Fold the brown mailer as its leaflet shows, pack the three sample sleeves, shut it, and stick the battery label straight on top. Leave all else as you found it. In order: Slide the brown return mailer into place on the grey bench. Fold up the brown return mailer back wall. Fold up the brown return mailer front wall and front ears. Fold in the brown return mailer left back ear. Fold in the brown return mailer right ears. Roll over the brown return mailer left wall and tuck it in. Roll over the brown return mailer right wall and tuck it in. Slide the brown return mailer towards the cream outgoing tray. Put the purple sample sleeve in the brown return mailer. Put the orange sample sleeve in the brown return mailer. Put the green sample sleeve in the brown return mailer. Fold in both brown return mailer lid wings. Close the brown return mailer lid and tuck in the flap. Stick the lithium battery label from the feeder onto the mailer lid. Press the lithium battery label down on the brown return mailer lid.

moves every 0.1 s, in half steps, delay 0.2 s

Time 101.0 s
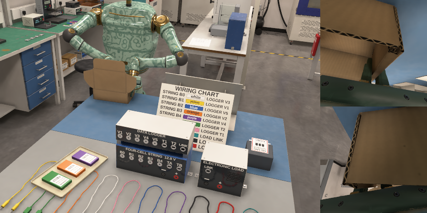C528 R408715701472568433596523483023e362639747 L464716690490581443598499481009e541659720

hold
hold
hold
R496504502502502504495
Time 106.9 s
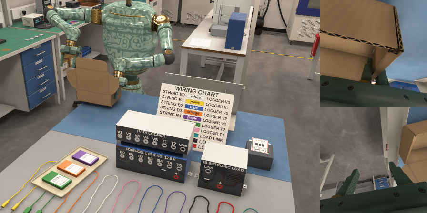C528 R360682716486587452596500473074e319614793 L442710668485581444596499473009e520655712

hold
R503498500
hold
hold
hold
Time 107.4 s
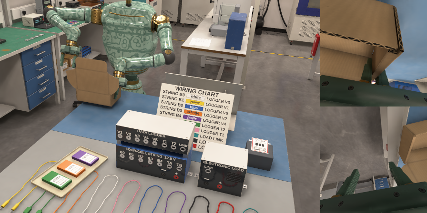C528 R361682716486587452596500472074e320614792 L442710668485581444596499473009e520655712

B500499502
B499496506
B499492512
B499488519
B498483526
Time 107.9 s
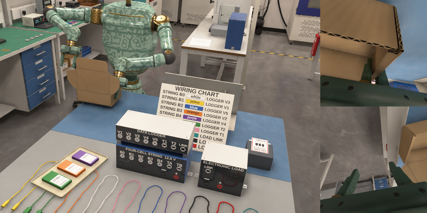C528 R361682715487587452597500474074e318614791 L443710668486581444597499474009e521655714

B497478532
B497474538
B497470544
B497466550
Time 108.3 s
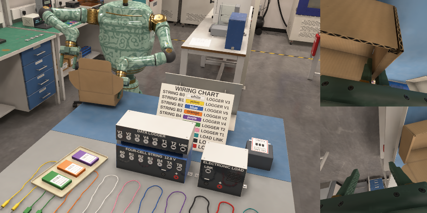C528 R362682710492587451599500483074e313614781 L448710671491581442599499483009e521655723

B497463556
B496460560
B496456564
L499498501 B496453569
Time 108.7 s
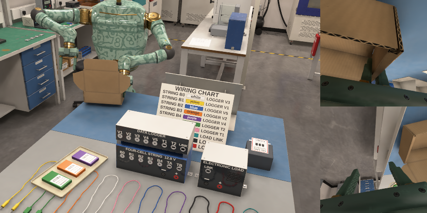C528 R365682702500587450600500499074e305614764 L457710677500581442600499499009e520655740

B496451573
B496449576
B497447579
B497445582
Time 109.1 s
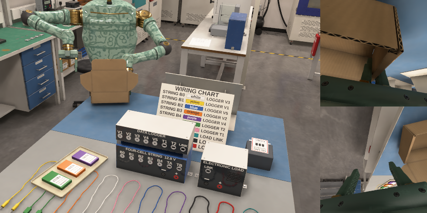C528 R371682692510587451598500520074e299614740 L466710687513581443598499521009e514655762

R499500499 B496444582
B496443584
B496442585
B496443585
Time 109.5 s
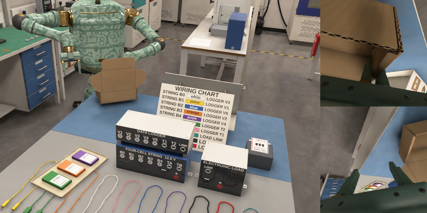C528 R381682682522587455590500544074e299614711 L473710700526581448590499544009e502655785

B496443584
B496443584
B497445582
B497446580
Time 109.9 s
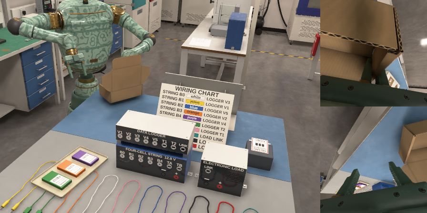C528 R392682674532587462576500565074e306614683 L478710715538581456576499565009e485655805

B496448577
B496450574
B496452571
B496454567
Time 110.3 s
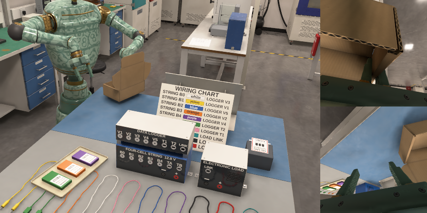C528 R405682670540587470559500580074e319614659 L478710730547581466559499580009e465655818

B496458562
B497461558
B497465552
B497468547
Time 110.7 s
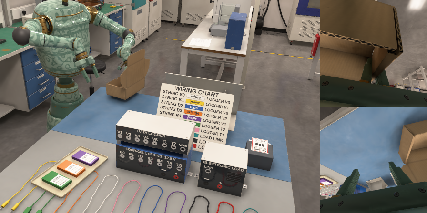C528 R415682669545587478543500590074e333614642 L476710741553581476543499590009e446655826

B497472542
B497476535
B498480529
B498485522
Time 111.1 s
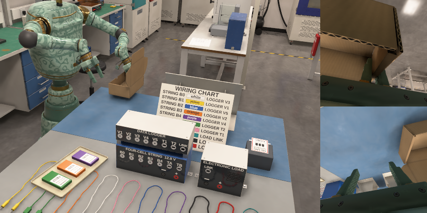C528 R422682669547587484532500595074e344614632 L474710749556581483531499595009e433655829

B499490516
B499494509
B500497503
B500495501
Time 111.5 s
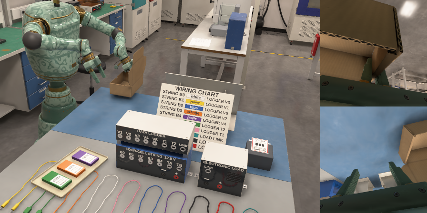C528 R425682670548587487527500596074e349614628 L472710752556581485527499596009e428655830

B500490501
B500484501
B500477501
B501471502
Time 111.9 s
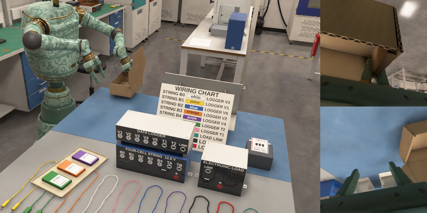C528 R424682666548587487526500596074e348614624 L471710748556581485526499596009e426655826

B501466503
B500461503
B500455504
B501451504
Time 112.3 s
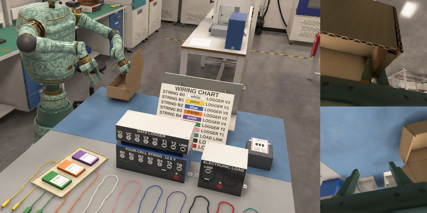C528 R421682653548587487526500597074e345614611 L468711736556581486526499597009e422655813

B501448504
B501445504
B501443505
B501441505
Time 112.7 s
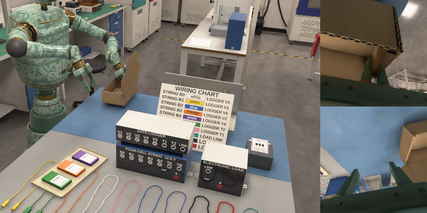C528 R417682633548587488524500597074e342614590 L463711716557581487524499597009e416655793

B501440505
B501439505
B501440505
B501441505
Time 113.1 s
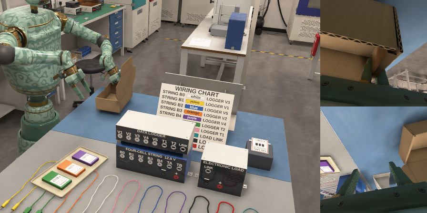C528 R412682607549587489523500597074e338614566 L456710691557581488523499597009e409655770

B501443504
B500445504
B500448504
B501452504
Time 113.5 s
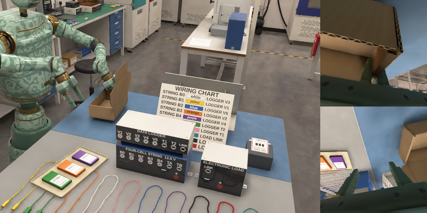C528 R408682587549587489522500598074e334614542 L451710671557581488522499598009e403655747

B501456504
B501461503
B500465503
B500471502
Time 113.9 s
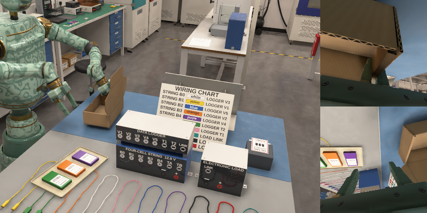C528 R405682568549587490521500598074e332614524 L447710653557581489520499598009e398655730

B500477502
B500484501
B500490501
hold
